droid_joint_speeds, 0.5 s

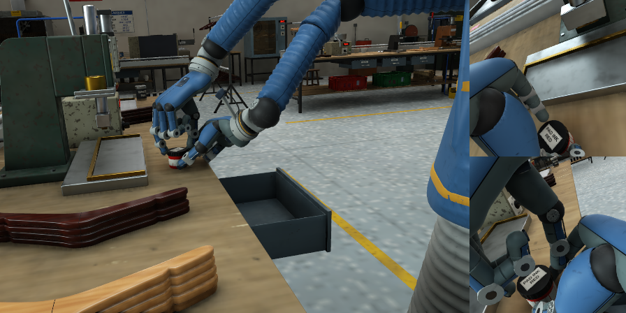R joints 94 -14 40 70 43 63 12, 859 136 205, 63 45 -63, 58 -82 0, 25, tips 27 42 198, 27 113 199, 11 73 101, -18 69 90. L joints 105 -17 9 46 -47 -65 111, 875 142 253, 0 -1 -100, -36 -93 0, 41, tips 26 -29 198, 26 -121 200, 11 -70 119, -18 -64 106. Torso joints 247. Camera 87 1095 563, 50 -82 -28, -86 -51 -5

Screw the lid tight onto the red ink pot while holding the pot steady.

[0.00, 0.00, 0.00, 0.00, 0.00, 0.00, 0.00, 0.94, 0.000, 0.000, 0.000, 0.000, 0.000, 0.000, 0.000, 0.000, 0.000, 0.000, 0.000, 0.000, -0.02, 0.00, -0.01, -0.02, 0.00, 0.01, -0.01, 0.88, 0.002, -0.025, -0.003, 0.003, 0.020, -0.003, 0.000, 0.001, -0.007, 0.000, 0.000, -0.007, 0.000]
